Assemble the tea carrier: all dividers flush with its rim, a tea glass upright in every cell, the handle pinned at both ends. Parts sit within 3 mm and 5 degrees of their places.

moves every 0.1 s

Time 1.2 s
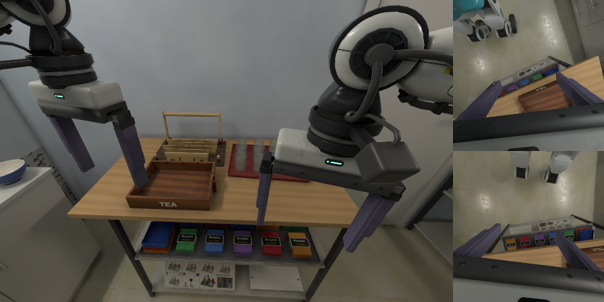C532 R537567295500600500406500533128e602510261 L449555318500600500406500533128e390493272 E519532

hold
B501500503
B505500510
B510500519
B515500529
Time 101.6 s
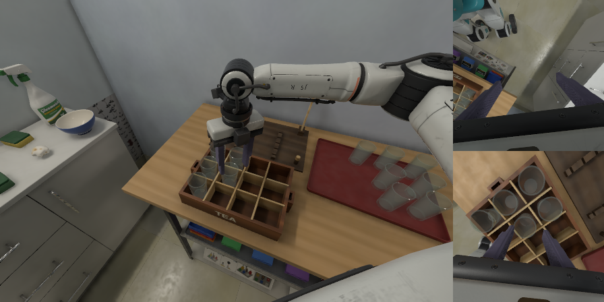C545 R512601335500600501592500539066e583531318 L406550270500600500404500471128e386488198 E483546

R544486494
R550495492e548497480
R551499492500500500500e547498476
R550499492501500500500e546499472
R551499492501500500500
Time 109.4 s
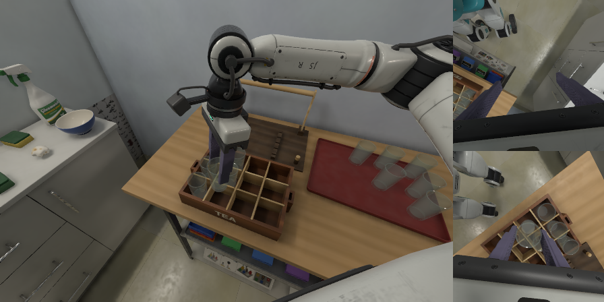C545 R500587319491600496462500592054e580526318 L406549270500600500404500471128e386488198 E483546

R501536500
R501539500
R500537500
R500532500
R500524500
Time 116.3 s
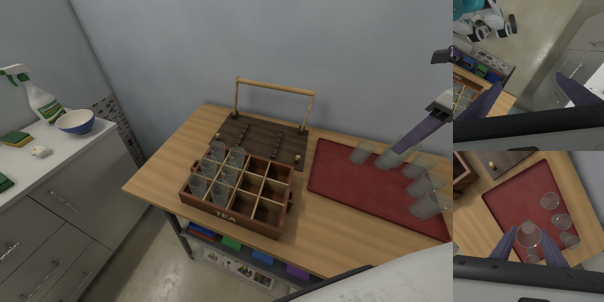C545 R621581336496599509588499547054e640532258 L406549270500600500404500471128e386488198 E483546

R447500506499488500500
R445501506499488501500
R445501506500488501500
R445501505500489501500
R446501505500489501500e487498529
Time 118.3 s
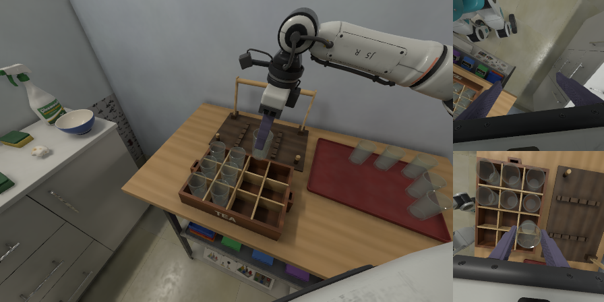C545 R530584345491599504538500592054e603528310 L406549270500600500404500471128e386488198 E483546

R501511500
R501525501
R500535501499500500500
R500539500
R500537500
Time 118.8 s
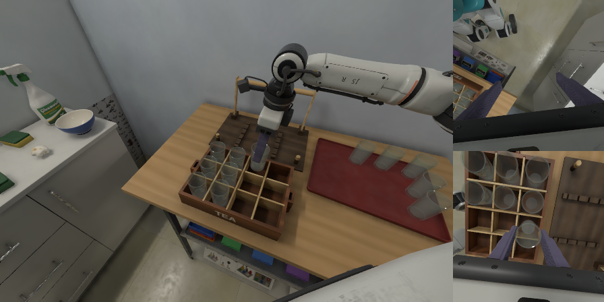C545 R530597345491600503538501592054e603534310 L406549270500600500404500471128e386488198 E483546

R501532500
R501524500
R500517500500500500511
R500509500
hold
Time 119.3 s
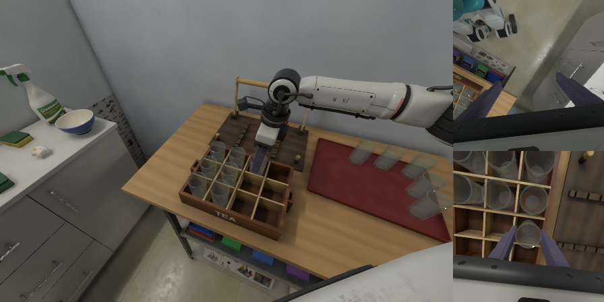C545 R530609345491600503538501592055e603539309 L406549270500600500404500471128e386488198 E483546

hold
hold
hold
R500487500
R503475500
R516472503500502499503
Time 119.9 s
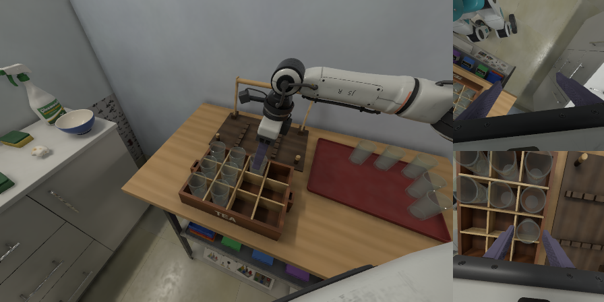C545 R531604345491600503538501592065e604537309 L406549270500600500404500471128e386488198 E483546

R531477506500504499500
R543486507499505499500
R549494509499505499500e525495481
R550499509499506498500e524496480
R550500509499506498500e522497481
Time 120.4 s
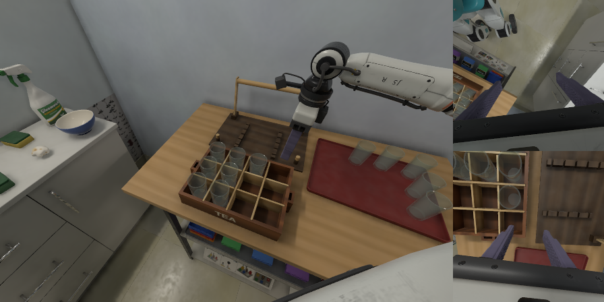C545 R556598350493600503548501588068e616534300 L406550270500600500404500471128e385488198 E483546

R551500509499506498500
R551499509499506499500
R550499509499506499500
R550499509499505498500
R550499509499505498500
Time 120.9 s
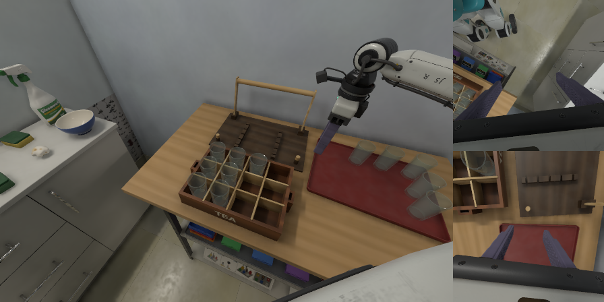C545 R581597354495600501556502583068e625534290 L406549270500600500404500471128e385488198 E483546

R550499509500506498500
R550499508500506498500
R550499508499506498500
R550499509499506498500
R550499509500506498500
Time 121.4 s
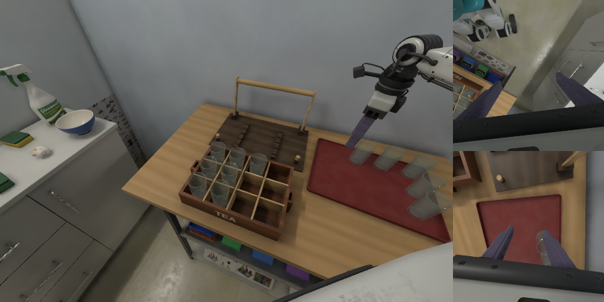C545 R611597359498600500566501575068e628534286 L406549270500600500404500471128e385488198 E483546

R547499508500505498500
R541501507500505498500
R527507506
R514511504500502499500
R506508501
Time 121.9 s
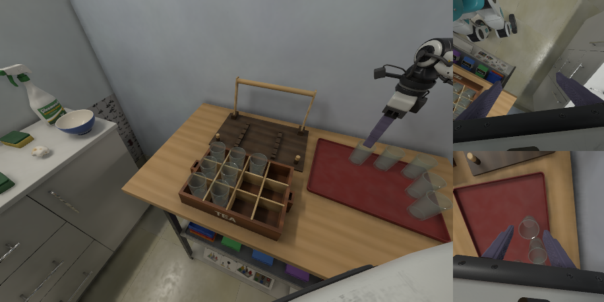C545 R627599362500600500571501571068e627534287 L406549270500600500404500471128e385488198 E483546

hold
hold
hold
R500512500
R500524500
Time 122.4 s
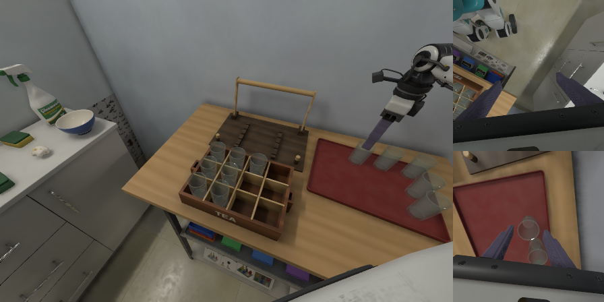C545 R627603362500600500571500571068e627535287 L406549270500600500404500471128e386488198 E483546

R500526500
R500522500e500501501
R500513500
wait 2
R500500500500500500481
hold
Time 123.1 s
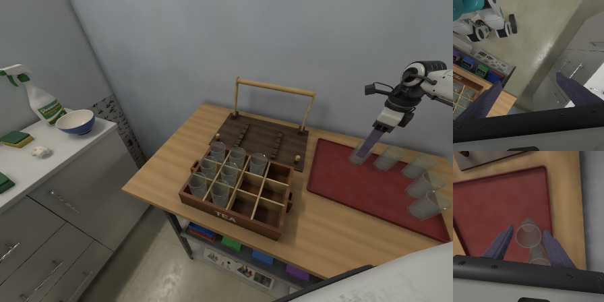C545 R627611362500600500571500571068e627536287 L406550270500600500404500471128e386488198 E483546

hold
hold
hold
hold
R500497500500500500494
R500486500
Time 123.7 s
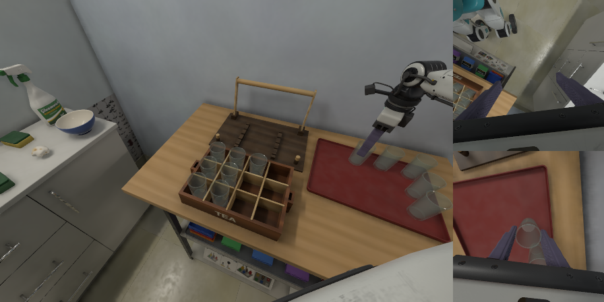C545 R627611362500600500571500571055e627536287 L406550270500600500404500471128e385488198 E483546

R500473500
R500459500
R498451499500499500500
R491451497500497500500
R482457494500494500500
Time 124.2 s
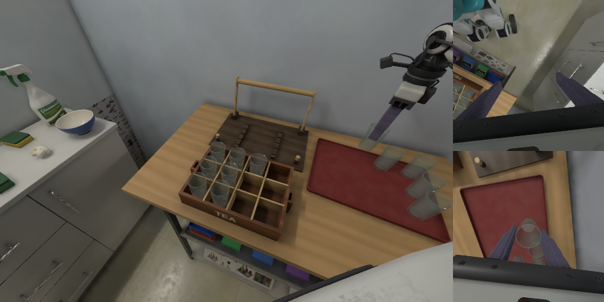C545 R625589362500600501569500572055e627532287 L406550270500600500404500471128e385488198 E483546

R468473489499490500500
R456490485499486500500
R451499484500484500500
R450501484500484501500
R449502483499483501500
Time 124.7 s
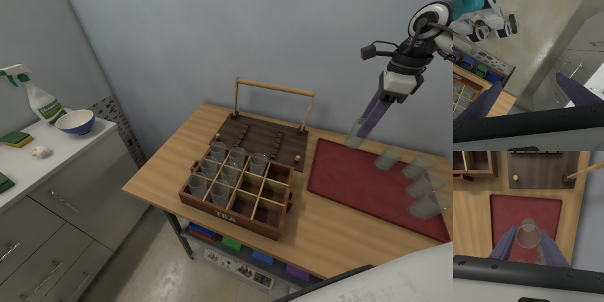C545 R603582354501600501549499587055e629531285 L406550270500600500404500471128e385488198 E483546

R449502483499483501500
R449501484499484501500e493497509
R449501484499484501500e491495512
R449501484500484500500
R450501484500484500500
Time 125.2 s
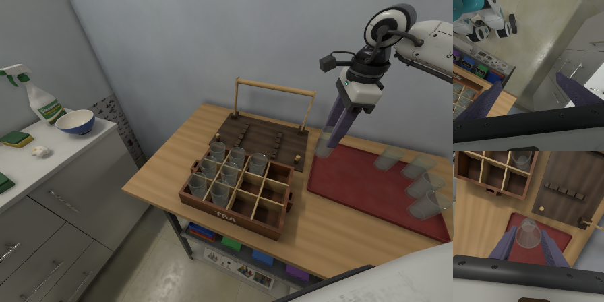C545 R575583345501600500520499598055e625530291 L406550270500600500404500471128e386488198 E483546

R450501484499484501500
R450501483499484501500
R450501483500483501500
R450501484500483501500
R450501484500484500500e472496523
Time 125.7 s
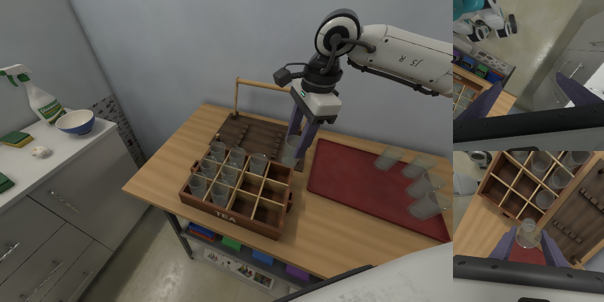C545 R548584336500600500488500599055e613530302 L406549270500600500404500471128e386488198 E483546

R451501484500485500500e470494522
R456500486500486501500
R463500488500487501500
R472501491500490500500
R480501494500494500500
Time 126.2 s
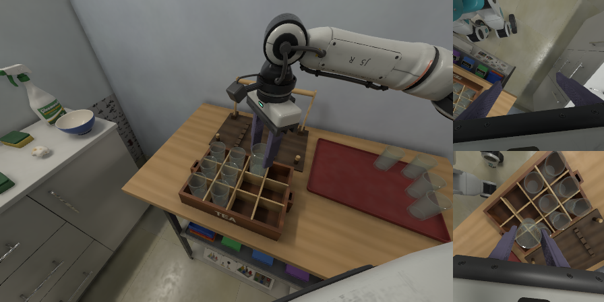C545 R526584329500600500464500593055e598528312 L406549270500600500404500471128e386488198 E483546

R490500497
R498499499500499501500
hold
hold
R499512500
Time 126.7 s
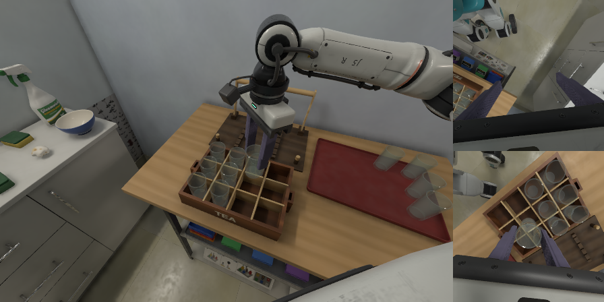C545 R523584328500600500461500592055e596528313 L406549270500600500404500471128e385488198 E483546

R499525500
R500535500
R500539501
R500538500
R500532500
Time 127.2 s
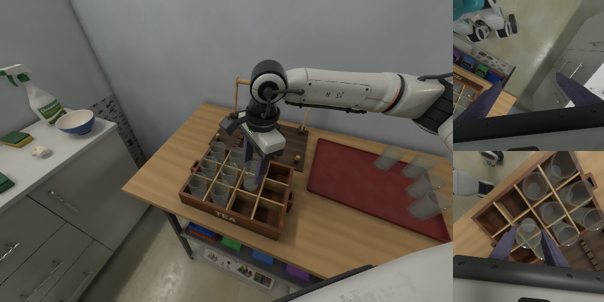C545 R523600328500600500461500592055e597536313 L406549270500600500404500471128e385488198 E483546

R500524500
R500516500500500500511
R500508500
R500502500
hold
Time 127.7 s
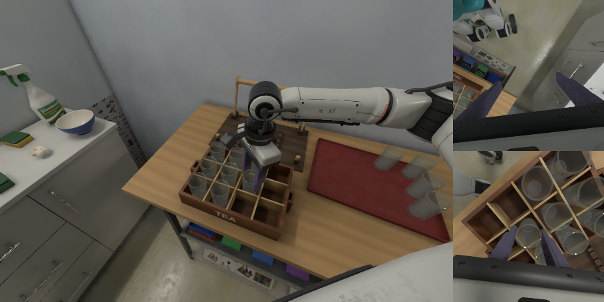C545 R523610328500600500461500592057e597539313 L406549270500600500404500471128e386488198 E483546

hold
hold
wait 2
R501487500e502490500
R504474499500500500503
R518472497
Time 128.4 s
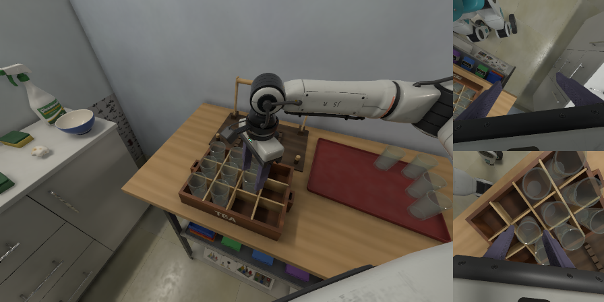C545 R524604328500600500461500592066e598536313 L406549270500600500404500471128e386488198 E483546

R534478495
R545487494499500501500
R550495493
R551499492499500501500
R551500492499500501500
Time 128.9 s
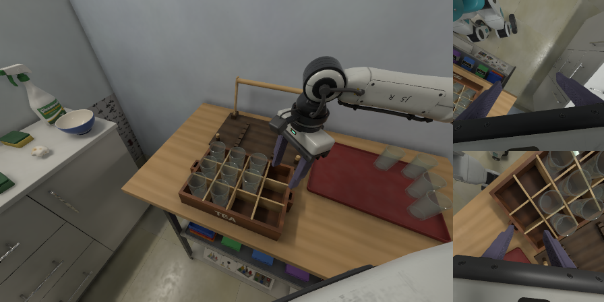C545 R547598325498600500461499592069e619534298 L406549270500600500404500471128e386488198 E483546

R552499492
R552499492499500500500
R552499492499500501500
R552499492
R551499492
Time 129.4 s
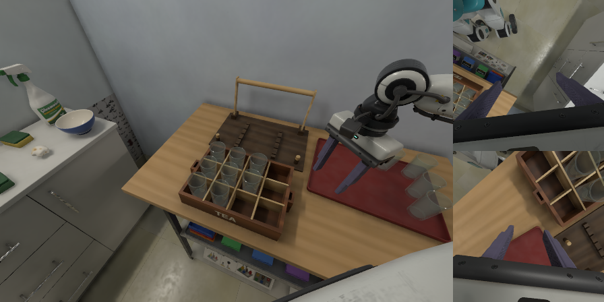C545 R576597320495600499461499592069e636533272 L406549270500600500404500471128e386488198 E483546

R551500492499500500500
R551500493
R552499493499500501500e508500463
R552499492e506502466
R551499492
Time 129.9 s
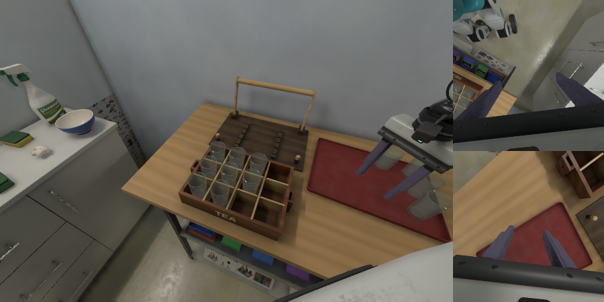C545 R604597316493600498461500592069e641533250 L406549270500600500404500471128e386488198 E483546

R551499492499500500500
R552499492
R552499493500500501500
R551499493e500502487
R549499493499500500500e500504492
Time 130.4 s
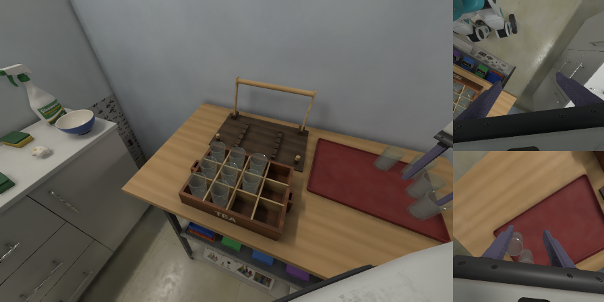C545 R632597312491600497461499592069e641532239 L406550270500600500404500471128e385489198 E483546

R544501493499500500500
R530507495
R516511497
R506508500
hold
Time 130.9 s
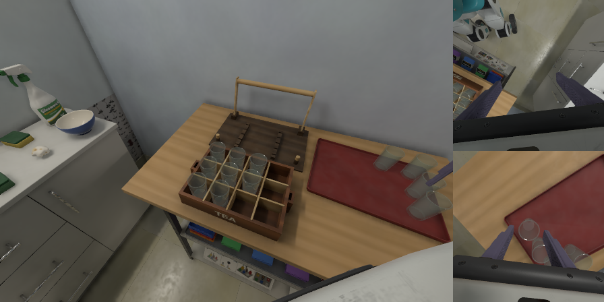C545 R646600309491599496461500592069e641533238 L406550270500600500404500471128e385489198 E483546

R500501500
hold
R500502500
R499511501
R499522502
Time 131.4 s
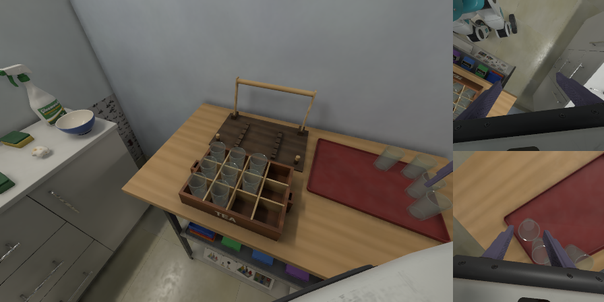C545 R646602310491600496461500592069e641533238 L406550270500600500404500471128e386488198 E483546

R500525501
R500521501
R500512501
hold
hold
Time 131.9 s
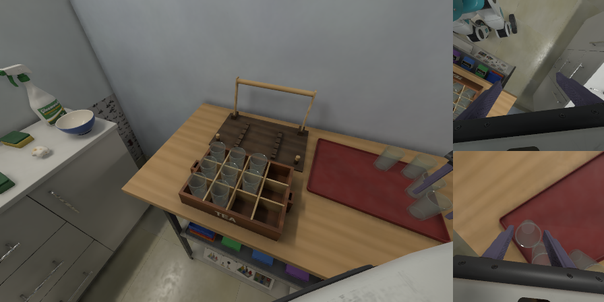C545 R646611310491600496461500592069e641532239 L406550270500600500404500471128e385488198 E483546

R500500499500500500481
hold
R500500500
hold
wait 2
R500497500500500500495
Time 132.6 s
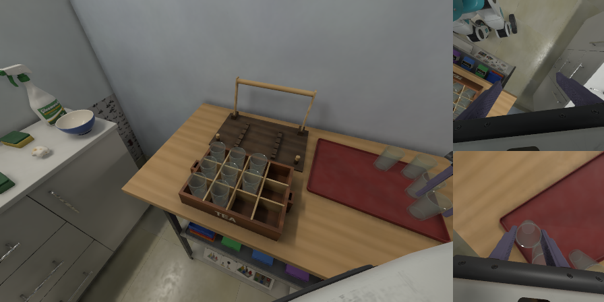C545 R646611310491600496461500592054e641532239 L406550270500600500404500471128e385488198 E483546

R500486500
R500472500e500502497
R500457500e501503498
R497449500
R487451500
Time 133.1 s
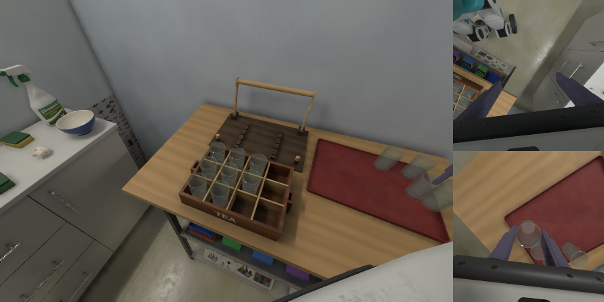C545 R646594310491600496461500592054e641533238 L406550270500600500404500471128e385489198 E483546

R475459500e499491503
R461476501
R450491501
R445499501
R444501501
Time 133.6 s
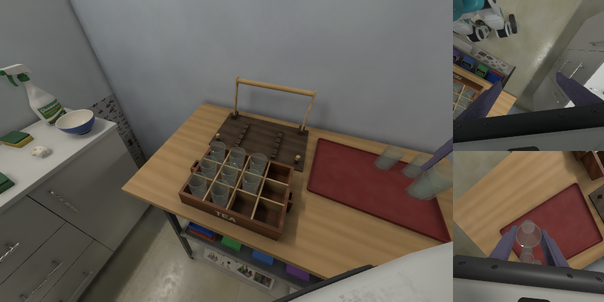C545 R627582310492600496461501592054e641529240 L406549270500600500404500471128e386488198 E483546

R444501501
R445501501
R445501501
R445501501
R444501501
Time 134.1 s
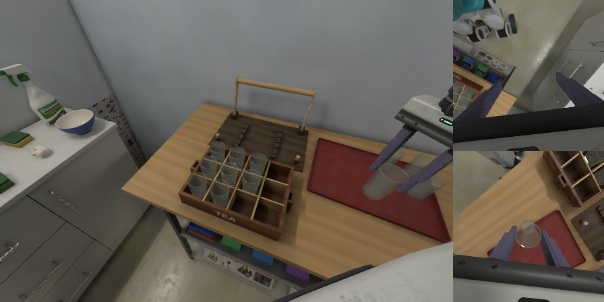C545 R594582311492600496461501592054e640530252 L406549270500600500404500471128e386488198 E483546

R444501501
R445501502
R445501501
R445501501e480503548 Le500499500
R445500501
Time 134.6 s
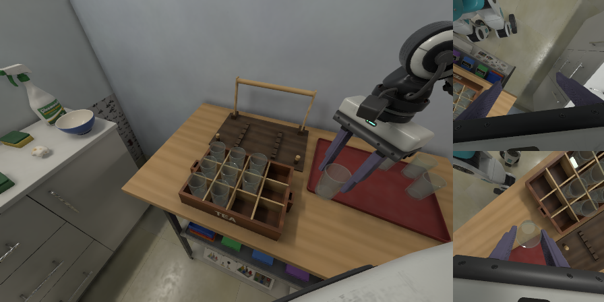C545 R567583311492600496461501592054e633532277 L406549270500600500404500471128e386488198 E483546

R446500501
R446501500
R445501501
R445500501e457498540 Le500500499
R448500501
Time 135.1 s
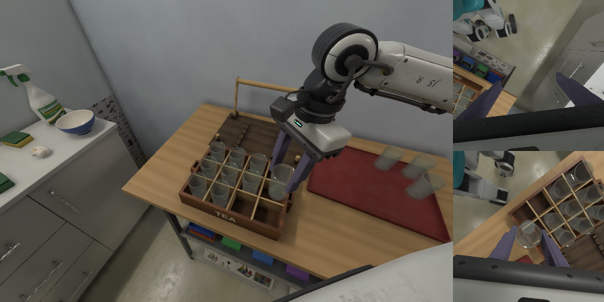C545 R537584311492600495461501592054e612533303 L406550270500600500404500471128e386488198 E483546

R452500501
R462500500
R474500500
R487500500
hold
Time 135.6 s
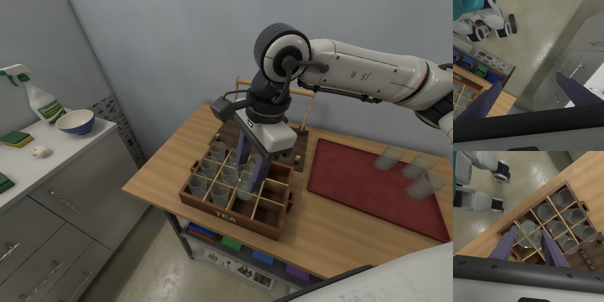C545 R517584312491600496461501592054e596532314 L406550270500600500404500471128e386488198 E483546

hold
hold
R500512500
R500525500
R500535500
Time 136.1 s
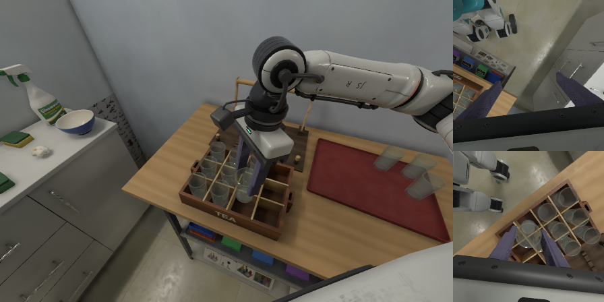C545 R516588312491600496461500592054e596535313 L406550270500600500404500471128e386488198 E483546

R500539500
R501537500
R501532500
R500524500e503508498
R500517500500500500512e501504499
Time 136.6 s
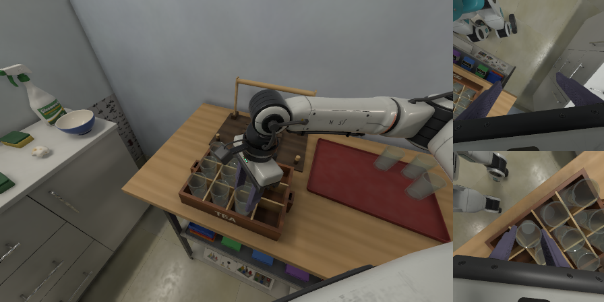C545 R516608312491599496461500592054e597543312 L406550270500600500404500471128e386488198 E483546

R500509500
hold
hold
hold
hold
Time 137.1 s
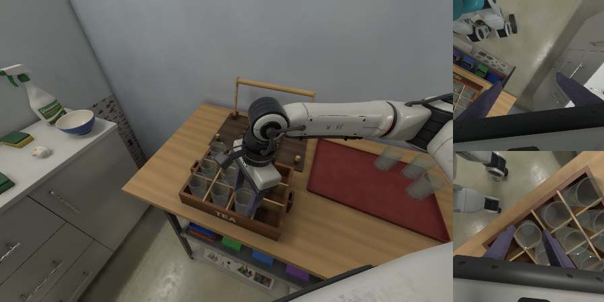C545 R516610312491600496461501592066e597544312 L406550270500600500404500471128e386488198 E483546

R500486500
R504473502500502500500
R518472506500507500500
R533478511500511500500
R544487514500515500500
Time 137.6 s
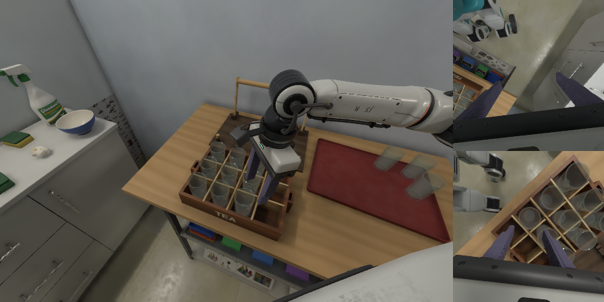C545 R526599315490599497473500596066e605539309 L406550270500600500404500471128e386488198 E483546

R549495516500517500500
R551500517500517500500
R551500517500517500500
R551499517500518499500
R550499517500518499500
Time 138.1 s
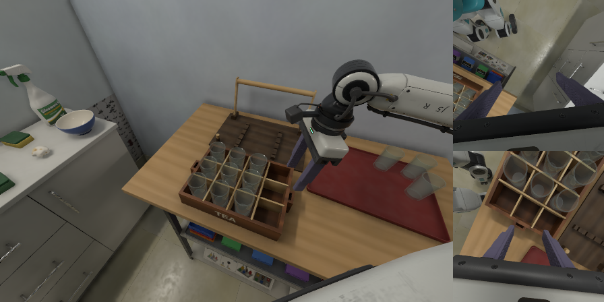C545 R554598324490599500506500600066e625537290 L406550270500600500404500471128e386488198 E483546

R550499517500517500500
R551499517500517500500
R551500517500518499500
R551500518500518499500
R551499518500517499500
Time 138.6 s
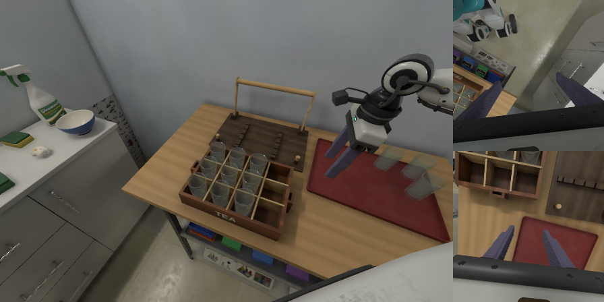C545 R582598334490599503539501592066e635534274 L406550270500600500404500471128e386488198 E483546

R551499517500517499500
R551499517500518500500
R551499517501518500500
R551499517501517499500
R551499517500517499500
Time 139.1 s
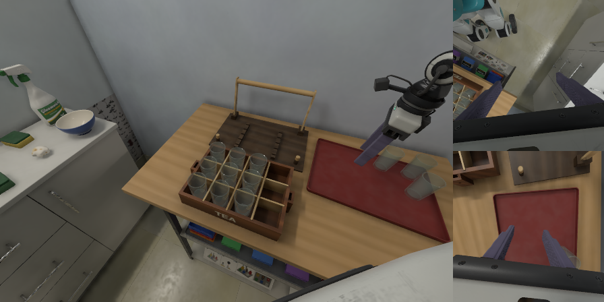C545 R610597343492599506567501575066e637532267 L406550270500600500404500471128e386488198 E483546

R551499517500518499500
R550500517500518499500
R550500517500517499500
R549499516501517499500
R545499515501516499500
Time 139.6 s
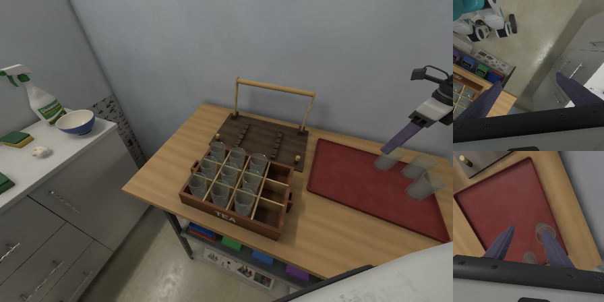C545 R638596352494599509587501548066e636533271 L406550270500600500404500471128e386488198 E483546

R538501513500513499500
R525507509500508499500
R513511506501504499500
R505509503501502499500
hold
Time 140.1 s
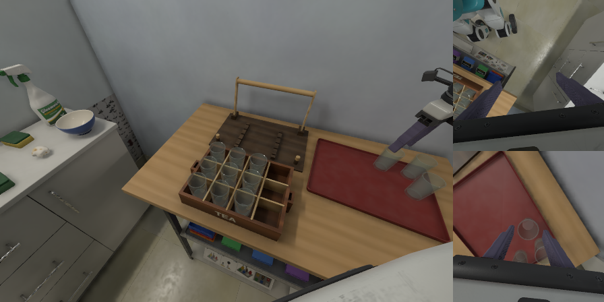C545 R647600355496599509592500538066e634535276 L406550270500600500404500471128e386488198 E483546

hold
hold
R500511500
R499522500
R499526500
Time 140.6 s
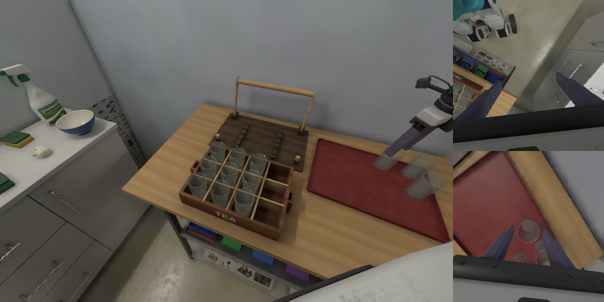C545 R647606355496599509592500538066e634535276 L406550270500600500404500471128e386488198 E483546

R499521501
R500512500
hold
hold
R500500500500500500483
hold
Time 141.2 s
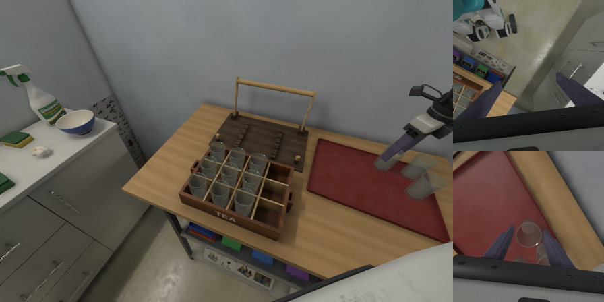C545 R647611355496599509592500538066e634536276 L406550270500600500404500471128e386488198 E483546

hold
hold
hold
hold
R500497500
R500486500
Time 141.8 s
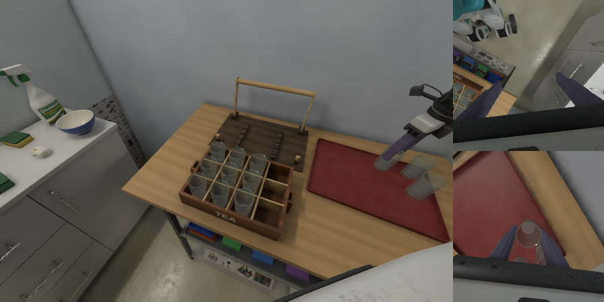C545 R647610355496599509592500538054e634536276 L406550270500600500404500471128e386488198 E483546

R500472500
R500459500
R499450500
R490451498499498500500
R478458496499495500500
